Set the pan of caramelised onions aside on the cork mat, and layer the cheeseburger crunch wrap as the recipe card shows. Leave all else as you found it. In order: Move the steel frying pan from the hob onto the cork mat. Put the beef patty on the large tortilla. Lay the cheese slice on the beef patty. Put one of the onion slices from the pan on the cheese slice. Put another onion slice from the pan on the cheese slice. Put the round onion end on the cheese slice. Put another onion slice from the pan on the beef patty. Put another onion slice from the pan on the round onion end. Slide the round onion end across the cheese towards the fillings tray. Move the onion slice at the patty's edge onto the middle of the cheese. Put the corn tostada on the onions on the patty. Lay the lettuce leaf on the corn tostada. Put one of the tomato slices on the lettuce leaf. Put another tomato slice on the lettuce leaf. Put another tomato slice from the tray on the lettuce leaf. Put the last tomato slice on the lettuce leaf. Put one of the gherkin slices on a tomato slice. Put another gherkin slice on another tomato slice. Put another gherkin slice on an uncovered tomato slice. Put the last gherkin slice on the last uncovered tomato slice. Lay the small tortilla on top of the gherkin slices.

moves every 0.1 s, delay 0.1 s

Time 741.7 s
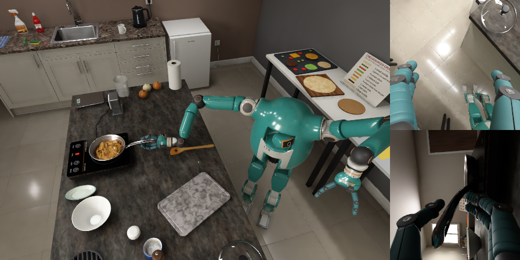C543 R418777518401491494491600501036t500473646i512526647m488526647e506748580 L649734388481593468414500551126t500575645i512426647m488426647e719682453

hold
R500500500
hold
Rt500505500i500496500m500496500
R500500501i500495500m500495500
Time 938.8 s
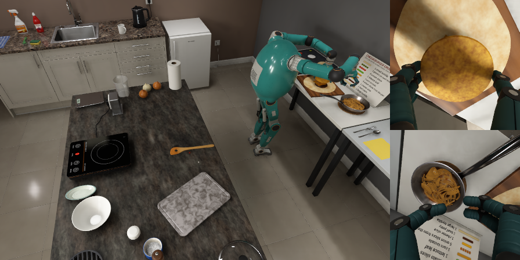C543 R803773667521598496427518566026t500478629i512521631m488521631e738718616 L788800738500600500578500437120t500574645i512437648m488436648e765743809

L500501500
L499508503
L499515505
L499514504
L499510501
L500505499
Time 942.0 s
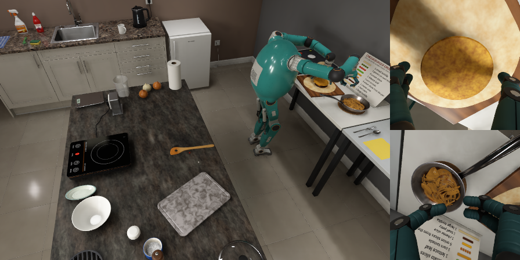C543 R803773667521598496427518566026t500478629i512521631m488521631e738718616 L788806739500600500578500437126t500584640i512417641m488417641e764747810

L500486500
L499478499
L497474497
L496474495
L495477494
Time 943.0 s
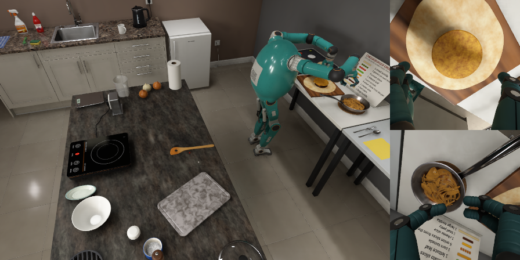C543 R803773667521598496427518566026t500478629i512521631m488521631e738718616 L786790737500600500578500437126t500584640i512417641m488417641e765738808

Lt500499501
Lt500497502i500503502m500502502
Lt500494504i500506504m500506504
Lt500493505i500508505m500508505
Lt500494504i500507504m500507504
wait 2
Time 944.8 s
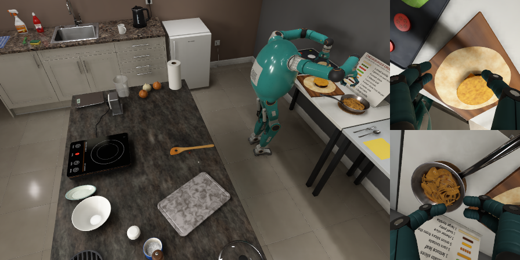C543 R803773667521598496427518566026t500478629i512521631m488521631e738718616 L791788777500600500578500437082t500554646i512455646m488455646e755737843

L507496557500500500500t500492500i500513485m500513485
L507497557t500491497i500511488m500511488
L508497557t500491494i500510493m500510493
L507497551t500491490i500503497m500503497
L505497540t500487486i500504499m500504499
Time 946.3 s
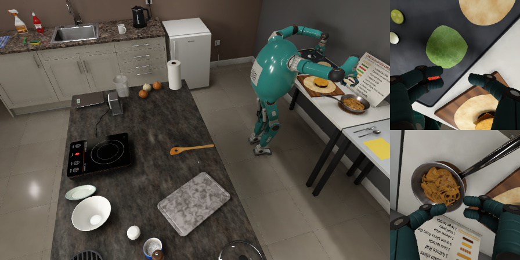C543 R803773667521598496427518566026t500478629i512521631m488521631e738718616 L802799815499600501578501437038t500529630i512474630m488474630e742741860

L519545500501500500500t500498500
L515539500
L508530500
L503521500500500500500
L500514501
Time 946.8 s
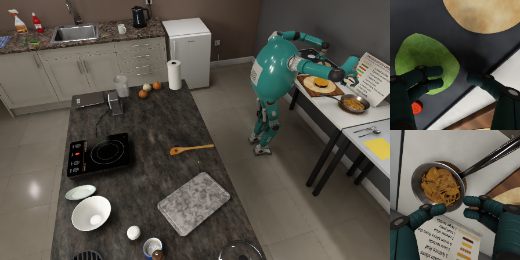C543 R803773667521598496427518566026t500478629i512521631m488521631e738718616 L808817815498600501578502437036t500527629i512474630m488474630e746750855

L500508500
hold
L500502500
hold
Li500501501m500500501
Lt500496501i500504501m500504501
hold
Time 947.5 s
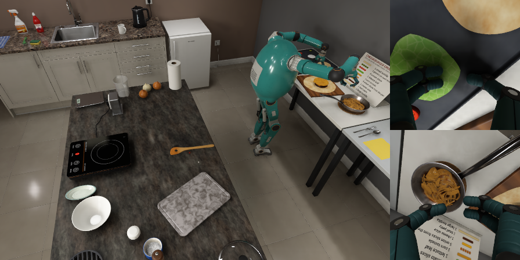C543 R803773667521598496427518566026t500478629i512521631m488521631e738718616 L808820815498600501578502437036t500527629i512474630m488474630e746751854

Lt500496500i500505500m500505500
Lt500497500i500505500m500505500
Li500505500m500505500
Lt500498500i500505500m500505500
Lt500497500i500504500m500504500
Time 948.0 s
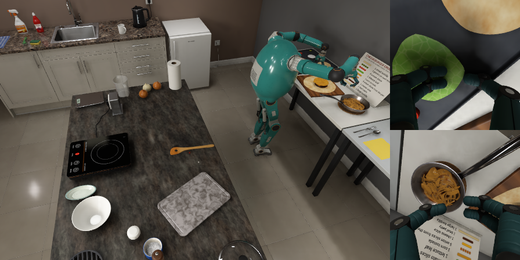C543 R803773667520598496427518566026t500478629i512521631m488521631e738718616 L808820815498600501578502437024t500522629i512481630m488481630e746751854

Lt500497500i500504500m500504500
Lt500497500i500504501m500504501
Lt500497500i500504501m500504501
Lt500496501i500504501m500504501
Lt500496500i500505500m500504500
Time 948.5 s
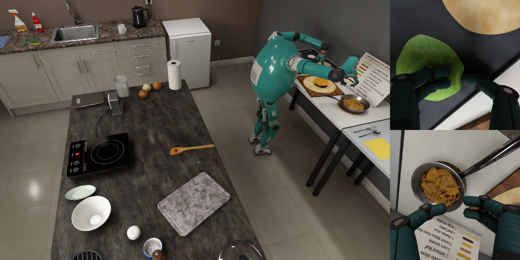C543 R803773667521598496427518566026t500478629i512521631m488521631e738718616 L808820816498600501578502437014t500518629i512486630m488486630e746751854

Lt500496500i500505500m500504500
Lt500496500i500505500m500504500
Lt500496500i500504501m500504501
Lt500496500i500504501m500504501
Lt500496500i500504500m500504500
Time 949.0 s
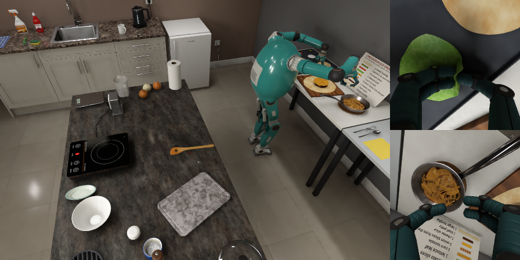C543 R803773667521598496427518566026t500478629i512521631m488521631e738718616 L808820816498600501578502437003t500512629i512492630m488492630e746751854

Lt500496500i500505500m500505500
Lt500500499i500505500m500505500
Lt500499499i500501500m500501500
Lt500496498i500502499m500502499
Lt500493497i500503498m500503498
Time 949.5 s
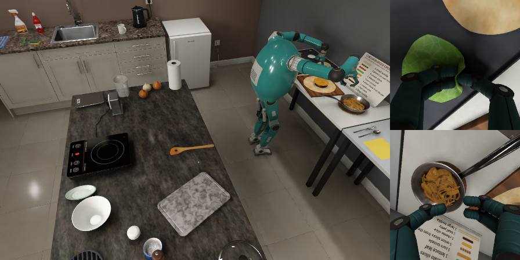C543 R803773667521598496427518566026t500478629i512521631m488521631e738718616 L808820816498600501578502437000t500511630i512494631m488494631e746751854

Li500504498m500504498
Lt500494497
Li500504498
hold
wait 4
L499495500
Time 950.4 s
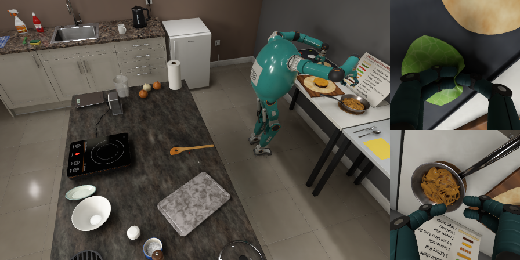C543 R803773667521598496427518566026t500478629i512521631m488521631e738718616 L808820815498600501578502437000t500510629i512495630m488494630e746751854

L499487500
L500478500
L500472499
L500471499
L499472498
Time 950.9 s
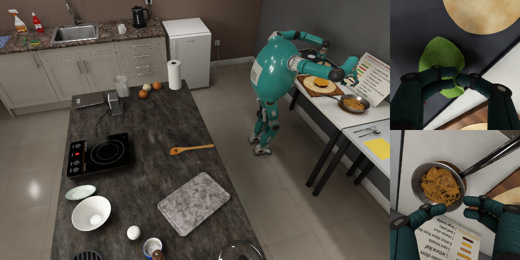C543 R803773667521598496427518566026t500478629i512521631m488521631e738718616 L808811815498600501578502437000t500509629i512495630m488494631e746747855

L498472495
L496473491
L492473484
L488472475
L484474464
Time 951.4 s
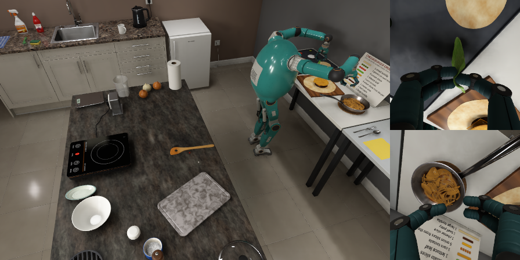C543 R803773667521598496427518566026t500478629i512521631m488521631e738718616 L805794810498600502578502437000t500509629i512495630m488494631e747738854

L481476457
L479479453499500500500
L478482452
L478487451
L478490450
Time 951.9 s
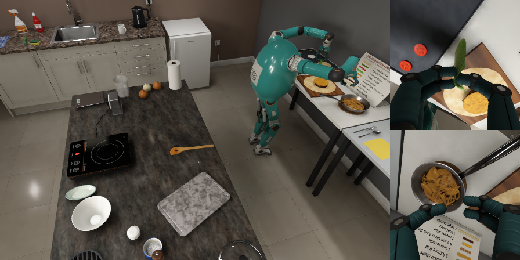C543 R803773667521598496427518566026t500478629i512521631m488521631e738718616 L794782785499600501578501437000t500509629i512495630m488494631e754734844

L477493449
L477496449
L478498450499500499500
L479499452
L482500460
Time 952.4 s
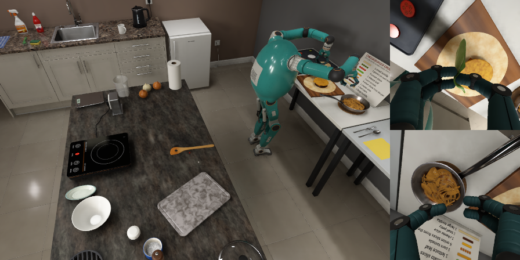C543 R803773667521598496427518566026t500478629i512521631m488521631e738718616 L782779757500600500578500437000t500509629i512495630m488494631e762732826

L487501472
L493501485
hold
hold
hold
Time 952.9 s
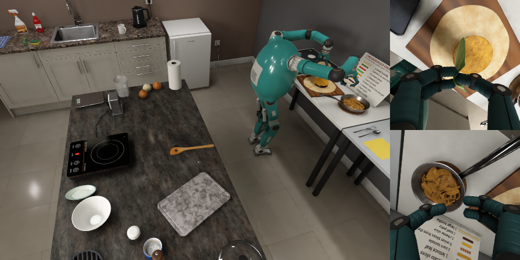C543 R803773667521598496427518566026t500478629i512521631m488521631e738718616 L777779746500600500578500437000t500509629i512495630m488494631e764732819

hold
hold
hold
hold
hold
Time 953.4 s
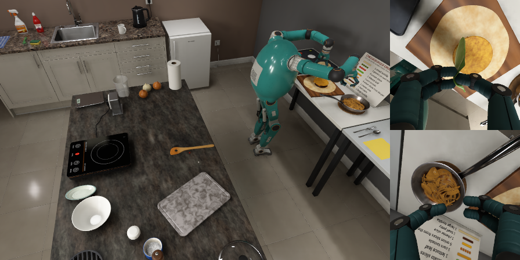C543 R803773667521598496427518566026t500478629i512521631m488521631e738718616 L777779747500600500578500437000t500509629i512495630m488494631e764732819

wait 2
L502509498
L505518496
L509519493
L512516490
L512516490
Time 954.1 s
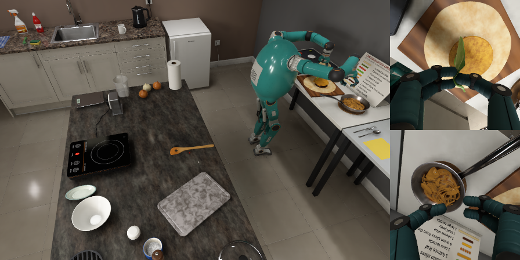C543 R803773667521598496427518566026t500478629i512521631m488521631e738718616 L781787744500600500578500437000t500509629i512495630m488494631e764736816

L512517490
L512517490
L512517490
L512516490
L512516490
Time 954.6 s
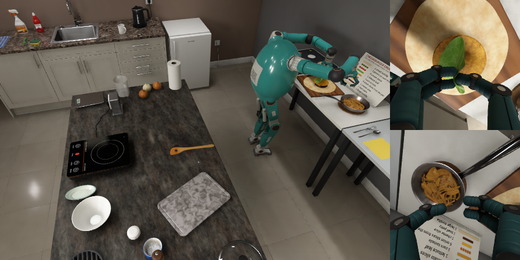C543 R803773667521598496427518566026t500478629i512521631m488521631e738718616 L787796738500600500578500437000t500509629i512495630m488494631e765741809

L513516491
L512516490
L511516490
L511514491
L507508495
